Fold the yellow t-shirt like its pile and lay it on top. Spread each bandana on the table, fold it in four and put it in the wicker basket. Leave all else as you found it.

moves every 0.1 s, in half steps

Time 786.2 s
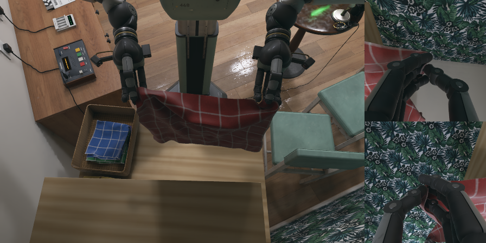C568 R472635319517509402498600509000t500494646i523499644m500511649r477495645e386621413 L552633317476509403497400491000t500506644i523502645m500493649r477502644e644629398

hold
hold
hold
hold
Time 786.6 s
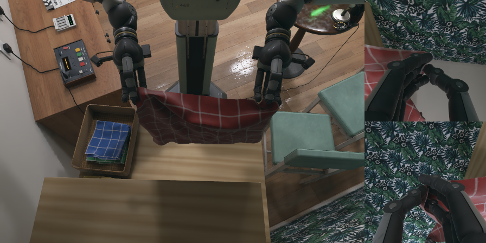C568 R472635319517509402498600509000t500494646i523499644m500511649r477495645e386621413 L552633317476509403497400491000t500506644i523502645m500493649r477502644e644629398

hold
hold
hold
hold
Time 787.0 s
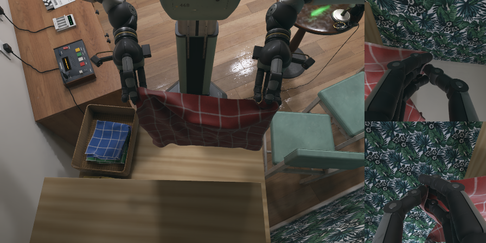C568 R472635319517509402498600509000t500494646i523499644m500511649r477495645e386621413 L552633317476509403497400491000t500506644i523502645m500493649r477502644e644629398

hold
hold
hold
hold
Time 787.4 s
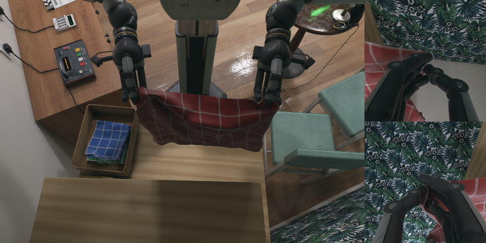C568 R472635319517509402498600509000t500494646i523499644m500511649r477495645e386621413 L552633317476509403497400491000t500506644i523502645m500493649r477502644e644629398

hold
hold
hold
hold
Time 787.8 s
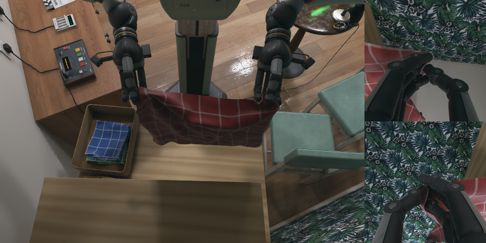C568 R472635319517509402498600509000t500494646i523499644m500511649r477495645e386621413 L552633317476509403497400491000t500506644i523502645m500493649r477502644e644629398

hold
hold
hold
hold
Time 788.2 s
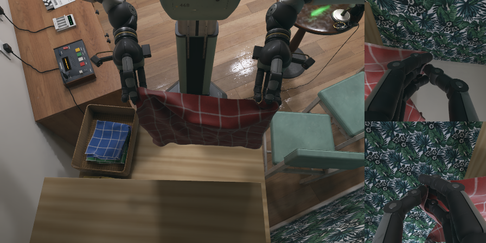C568 R472635319517509402498600509000t500494646i523499644m500511649r477495645e386621413 L552633317476509403497400491000t500506644i523502645m500493649r477502644e644629398

R502506502502500500500 L502508502e504504504
R502518498504500500500 L504518498502500500500
R500530494506498502500 L506530494506502500500
R500540490508498502500 L508540490508502498500
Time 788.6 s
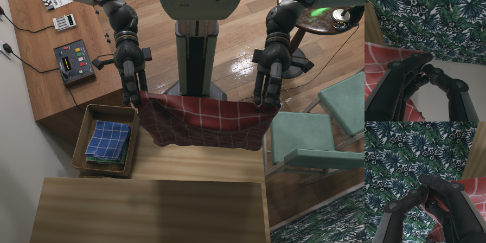C568 R472639318518512402498599511000t500494646i523499644m500511649r477495645e386622412 L553637316475511404497401489000t500506644i523502645m500493649r477502644e645631399

R498550486508498502500 L510550488510502498500
R500554484510496502500 L508556486510504498500
R498554486510496502500 L508556486510504498500
R498554486510498502500e498518492 L508556486510502498500
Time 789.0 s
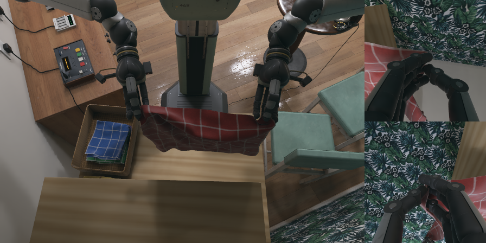C568 R472649315519518404496598518000t500494646i523499644m500511649r477495645e384628411 L554648312474518405495402483000t500506644i523502645m500493649r477502644e648638400

R498556486510498502500e500518490 L508556486510502496500
R498556484510496502500e500520490 L510556484510504496500
R496556482512496502500 L508556484512504498500
R498554482510498502500 L506556484512502498500e498514494
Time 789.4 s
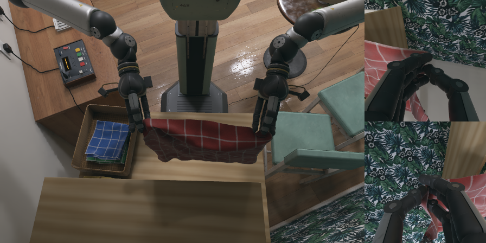C568 R471663311521526406494596526000t500494646i523499644m500511649r477495645e384632409 L556661308473526407492404475000t500506644i523502645m500493649r477502644e649643401

R498556484510498502500 L504556484510502498500e498512492
R496554484508500502500 L504554484508500498500
R496554484508500502500 L506556484508500496500
R496556482510500502500 L506558482508500496500
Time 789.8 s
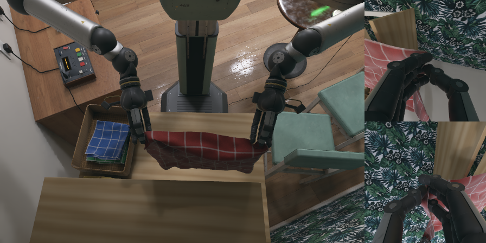C568 R471677306521534408493594534000t500494646i523499644m500511649r477495645e385636406 L557676303473535410490406467000t500506644i523502645m500493649r477502644e649647399

R496556482510500502500 L504556482508500498500
R496556482508500502500 L504554482510500498500
R496554480508500502500e512510480 L504556482510500498500
R496554482508500502500 L502554482508500498500
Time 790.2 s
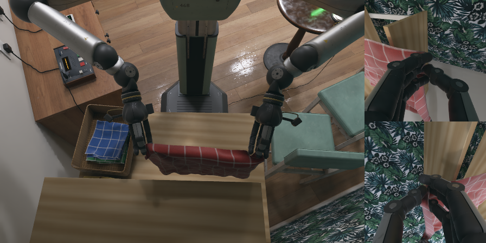C568 R470690301520541411491591540000t500495645i523499644m500511649r477495645e387639402 L558689298474541413488409460000t500506644i523503645m500493649r477502644e647651396

R494548484508500502500 L502550484508500498500
R494542486508498502500 L502542488506500498500e490508484
R496530490 L502532492504500498500e492502486
R498522494504500502500 L500520494504500498500
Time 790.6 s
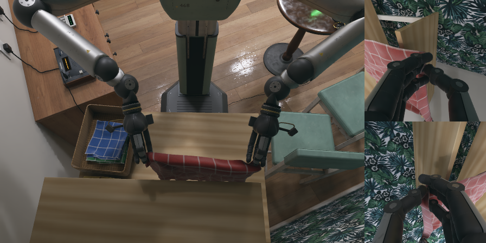C568 R469700298520546414490589545000t500495645i523499644m500511649r477495645e389642399 L559699295474546415487411456000t500506644i523503645m500493649r477502644e645653394

R498510498 L500510498
hold
R500498504
hold
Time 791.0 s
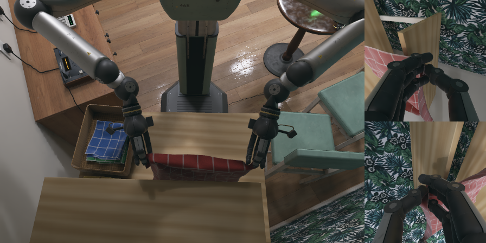C568 R468702297520547414489588546000t500495645i523499644m500511649r477495645e389642398 L559700294475547416486412455000t500506644i523503644m500493649r477502644e644653393

hold
hold
hold
hold
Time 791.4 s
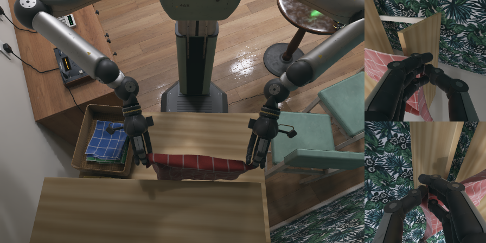C568 R468702297520547414489588546000t500495645i523499644m500511649r477495645e389642398 L559700294475547416486412455000t500506644i523503644m500493649r477502644e644653393

hold
hold
hold
hold
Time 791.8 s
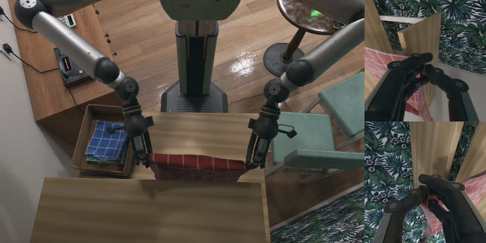C568 R468702297520547414489588546000t500495645i523499644m500511649r477495645e389642398 L559700294475547416486412455000t500506644i523503644m500493649r477502644e644653393

hold
hold
hold
hold
